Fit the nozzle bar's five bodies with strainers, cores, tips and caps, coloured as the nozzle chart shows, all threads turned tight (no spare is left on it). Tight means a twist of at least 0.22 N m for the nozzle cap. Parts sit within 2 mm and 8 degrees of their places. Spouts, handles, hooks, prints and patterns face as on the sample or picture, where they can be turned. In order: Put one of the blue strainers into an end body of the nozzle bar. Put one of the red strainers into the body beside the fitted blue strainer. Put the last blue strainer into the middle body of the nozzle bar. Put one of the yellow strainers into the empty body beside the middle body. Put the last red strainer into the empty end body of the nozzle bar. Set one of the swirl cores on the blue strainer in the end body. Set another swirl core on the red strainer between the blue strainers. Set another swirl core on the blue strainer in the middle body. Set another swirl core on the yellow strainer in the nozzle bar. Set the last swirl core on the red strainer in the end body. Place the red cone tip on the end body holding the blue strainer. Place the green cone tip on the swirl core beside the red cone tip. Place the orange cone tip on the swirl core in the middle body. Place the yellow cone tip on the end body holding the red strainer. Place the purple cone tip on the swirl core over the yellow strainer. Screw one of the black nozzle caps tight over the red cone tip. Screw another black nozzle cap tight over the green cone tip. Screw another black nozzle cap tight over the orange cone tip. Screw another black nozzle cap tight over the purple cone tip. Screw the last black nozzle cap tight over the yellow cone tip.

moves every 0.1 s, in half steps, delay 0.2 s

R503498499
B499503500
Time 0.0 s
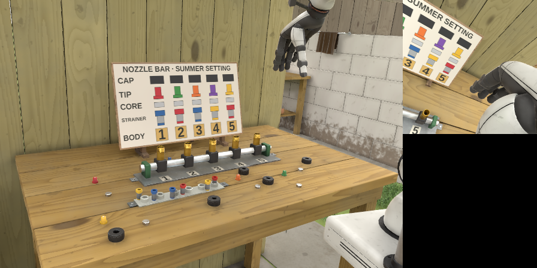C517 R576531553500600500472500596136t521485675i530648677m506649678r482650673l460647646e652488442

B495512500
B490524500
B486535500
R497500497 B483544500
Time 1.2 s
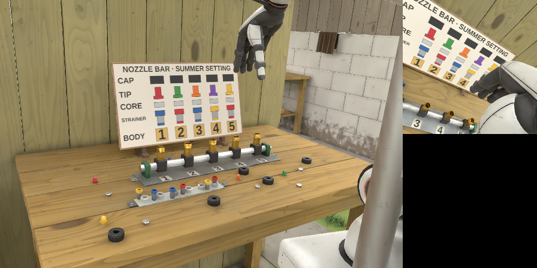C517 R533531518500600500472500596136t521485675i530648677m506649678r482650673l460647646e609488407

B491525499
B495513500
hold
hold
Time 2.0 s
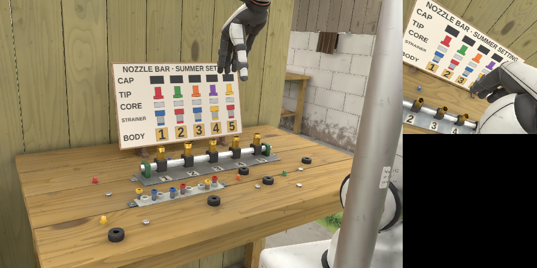C517 R524531511500600500472500596136t521484675i530648677m506649678r482650673l460647646e600488400

hold
Rm500498500
Ri497500500m500479499r500489502l500498501
Ri494500500m500442482r500447494l502472509
Ri493500499m502423449r502412457l508428497
Ri494500499m503438433r503425428l510412459
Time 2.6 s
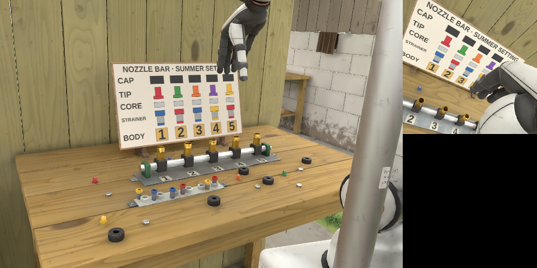C517 R524531511500600500472500596136t521485675i528648677m506636678r482643674l460645647e600488400

Rm503472448r502463436l506442434
Ri499500500m501493476r501493467l502480446
Rm500499493r501499493l500500475
Rr501500497l501500497
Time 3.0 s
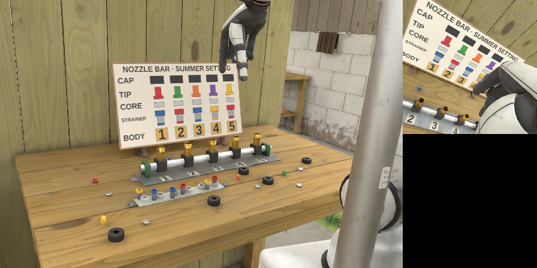C517 R524531511500600500472500596100t521484675i521648676m509562609r485557604l469554600e600488400

Rm500500499r501500497l501500497
hold
Rt500502501i500493502r500501495l500501496
R494508493500494500500t500507502i500486502l500501498
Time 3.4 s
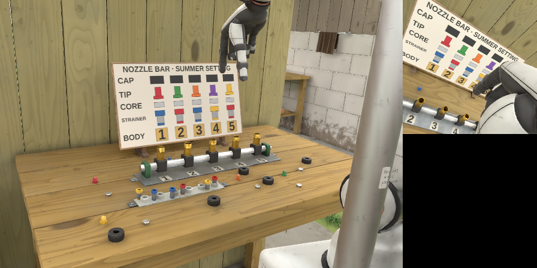C517 R524531511500600500472500596100t521484675i522648676m508562606r486556598l470555587e600488400

R483522484500488500500t500512501i500483501
R470536474502480501500t500513501i500487500
R460548466501474503500t500510500i500489500
R456556461501470503500i500488500
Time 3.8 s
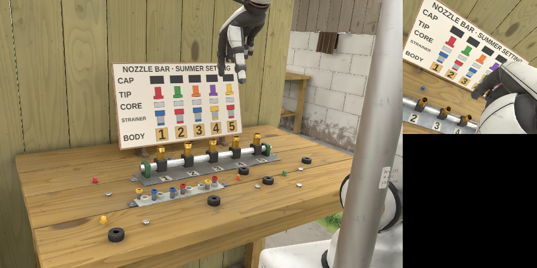C517 R521534509500600500466500594084t521492677i522632678m508562606r486557594l470556585e601489399

R453560458503468503500i500487500
R453558458503468503500t500501498i500488498
R456554461501470503500t500507499i500488488
R465542470500476504500t500511500i501488481
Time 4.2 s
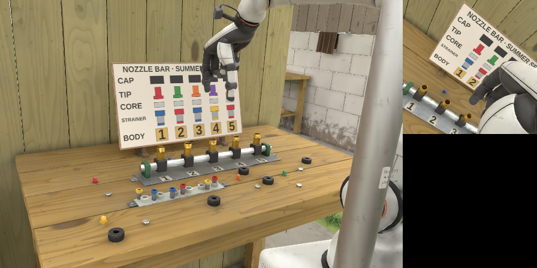C517 R511547500499600502445498584068t521501677i522617678m508562606r486557594l470556585e603489398

R475532476500484504500t500511500i502489482
R488516486499490502500t500512500i502490490
R497506497499496502500t500511498i501489497
Rt500511493i501494499
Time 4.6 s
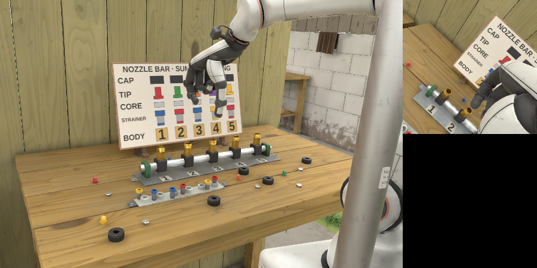C517 R504555494498600502433497575050t521510677i523602660m508562606r486557594l470556585e604489398

R502498501t501511486i501495500
Rt501511480
Rt502511485
R503498499t502509492
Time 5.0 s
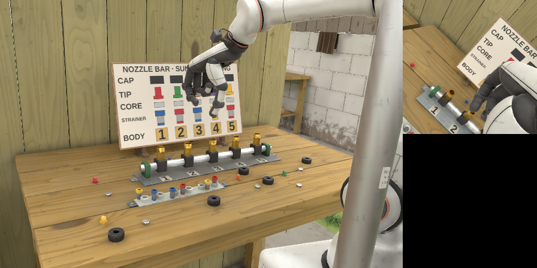C517 R503556494497600502432497573028t523528667i525593657m509562605r486557594l470556585e604489398

Rt501508498
Rt501506499
Rt500505500
Rt500502498i500496498m500500499r500500499l501500499
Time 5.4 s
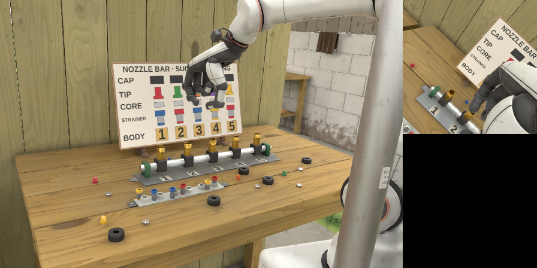C517 R503556494497600502432497573016t524539655i525591657m509562605r486557594l470556585e604489398

Rt500499500i500499500m501500500l501500500
R501506498500498500500t500500499i500497499m501500500
R494522493500494500500t501506499i501494498m500500497r500500497l500500498
R486542487500488500500t500502500i500501500m499500501r500500501l500500501
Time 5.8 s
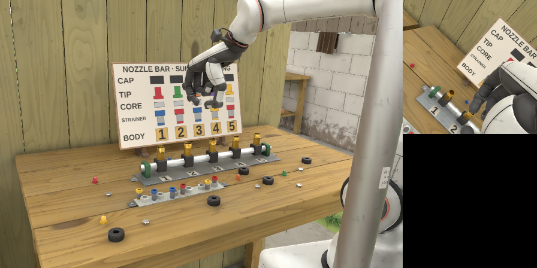C517 R503556494497600502432497573013t524542654i525590656m509562605r486557594l470556584e604489398

R478562480499482502500t500500501r500500501l500500501
R473576476501480503500
R471584472501478503500
R468590469501476503500
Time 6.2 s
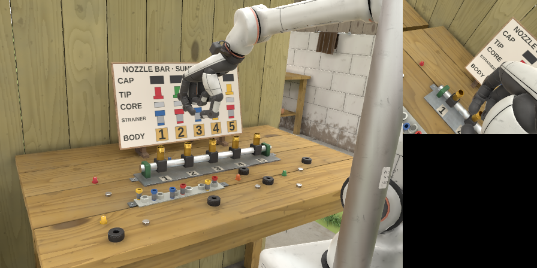C517 R500564491497600501426497567010t525544654i525589656m509561605r486557594l470556584e603489399

R468590469502476505500
R469588471502476505500
R472582473500478504500
R475572476500480504500
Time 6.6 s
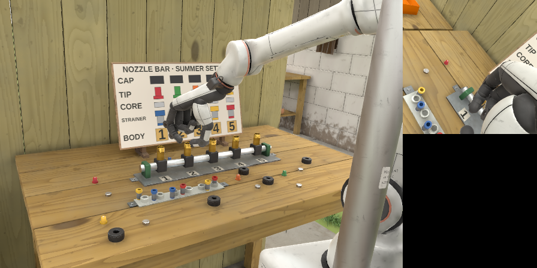C517 R492586484496600502414495551012t524543655i525591656m508562606r486557594l470556585e597488406

R482554481500484504500
R488534488501490503500
R494514493
hold
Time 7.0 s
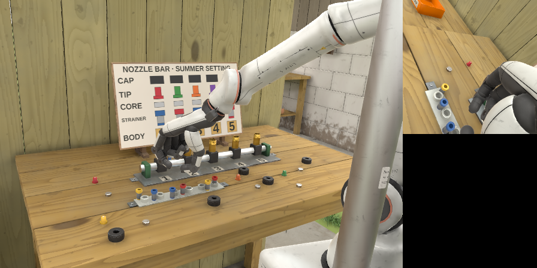C517 R487600480494600502408494540012t524543655i525591656m508562606r486557594l470556585e591487411

hold
hold
R499512502
R497528503
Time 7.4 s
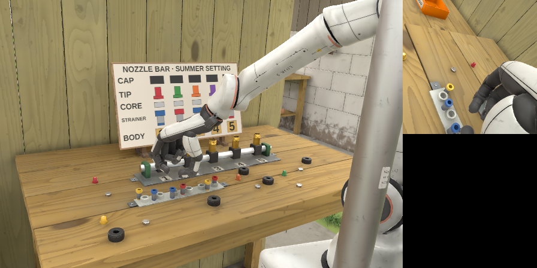C517 R486602479494600502408494538012t524543655i525591656m508562606r486557594l470556585e590487411

R497540503
R499540502499500502500
R502538501
R502532501t500503500i500497500
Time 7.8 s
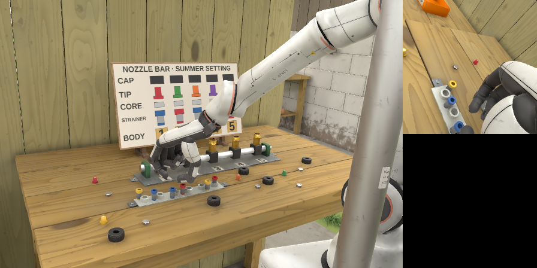C517 R485608480494600502408494538012t524543655i525591656m508562606r486557594l470556585e586488415

R501524498t500506500i500495500
R501518498
R502508501i500495500
Rt500502500i501495500
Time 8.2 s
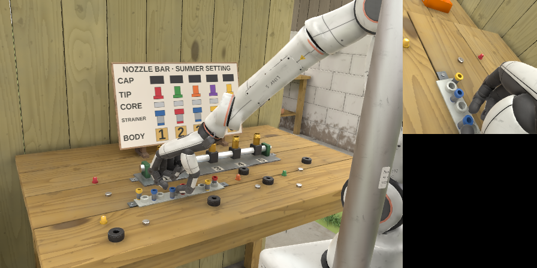C517 R485615480494600501408494538009t524545655i525589657m508561606r486557594l470556585e583488418

Ri501495500
Rt500498499i500499499
Rt500501498i500498498m500500498r500500498l500500498
Rt500504497i500496497m500499495r500500496l501500496
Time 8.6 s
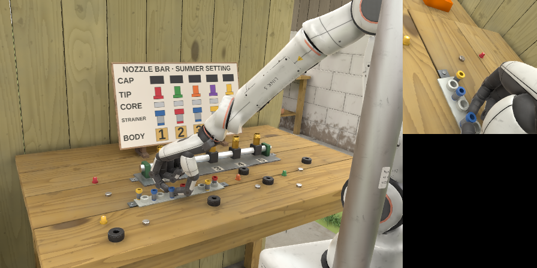C517 R485616480494600502408493538003t524548655i526584657m509561606r486557594l470556585e582488418

Rt501505498r500500496
Rt501505498i501495498m500500495r500500496l501501496
R503496499t501505499m500500495r500500496l501501496
R503480499r500500496
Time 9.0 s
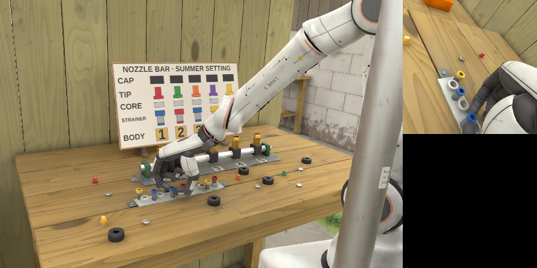C517 R485616480494600502408493538002t524549653i526583656m509561601r486557590l470556581e582488418

R501460503m500500496r500501496l500501497
R497440518m500500496r500501496l500501497
R491430535i500495498m500500496r499501496l500501497
R486428553m500501496r499501496l500501497
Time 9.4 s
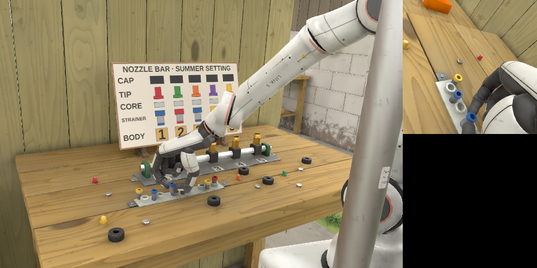C517 R485612480493600502408493538001t525549654i526583656m509561596r486557586l470557577e584488416

R484432563
R482434568
R483432571i501495498m500502498r500502498l500501499
R481436570
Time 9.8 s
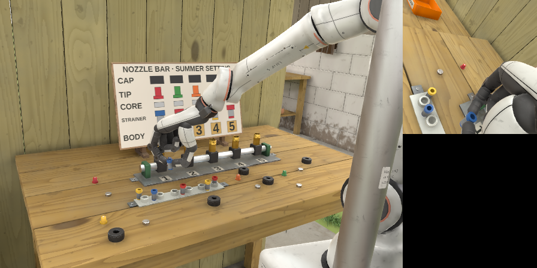C517 R481595492493600502408493538002t525549654i526583656m509562591r486558581l469559573e584488418

R480440572
R479468574
R479494574
R483510560
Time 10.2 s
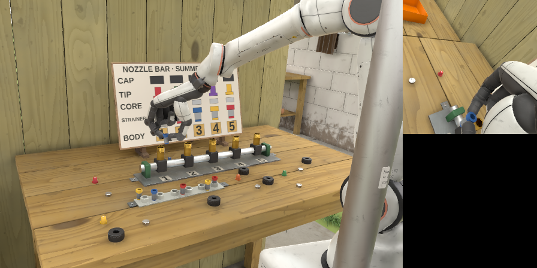C517 R476582508494600501408494538003t525549654i526583656m509564589r486560580l469560573e577490427

R488510543
R496506520
hold
hold
